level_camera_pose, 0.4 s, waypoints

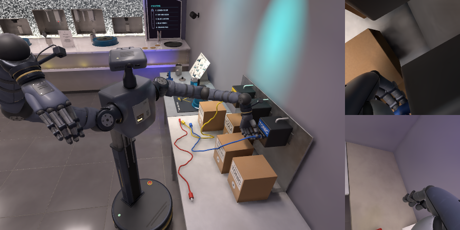R -290 325 424, 0 100 0, 82 0 -58, 96, tips 15 -12 123, 21 106 124, 4 106 125, -13 107 122, -28 104 102. L 479 721 853, 30 43 -85, 5 -90 -44, 7, tips 14 -38 123, 20 -63 125, 3 -56 126, -13 -55 122, -30 -57 109. Base. Camera 1015, 0 56 83, 100 0 0
R428581356500600500582500442096t500500500i500500500m500500500r500500500l500500500 L620680463530543415505410456007t500500500i500500500m500500500r500500500l500500500 B500500500

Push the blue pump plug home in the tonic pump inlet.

L623680464531543415506410457000t506467483i500521492m502512494r501503499l502502500
